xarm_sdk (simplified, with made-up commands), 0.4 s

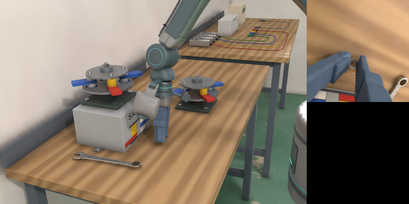R 545 144 24, -2 21 -98, -13 97 21, 15. Camera 174 982 530, 39 -84 -39, -91 -40 -4
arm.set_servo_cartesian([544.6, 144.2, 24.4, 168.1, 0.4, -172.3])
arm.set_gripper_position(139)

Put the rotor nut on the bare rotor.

arm.set_servo_cartesian([540.7, 89.1, 77.2, 172.0, 5.3, -151.6])
arm.set_gripper_position(94)
